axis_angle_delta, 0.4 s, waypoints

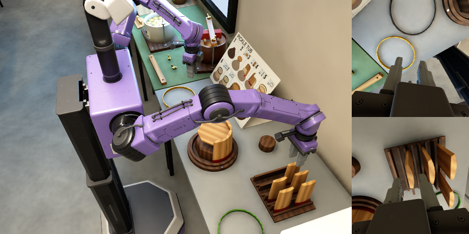R 643 -333 174, 1 -9 -100, 4 -100 9, 34. L 392 177 251, 0 0 -100, -67 -74 0, 30. Base. Camera 101 -835 1084, 13 67 -73, 97 -24 -5

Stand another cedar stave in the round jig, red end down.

right position: 0.0 -0.3 -3.3; rotation: -0.94 -0.01 0.33 0.9
left position: 0.0 0.0 0.0
base: 0.0 0.0 0.0
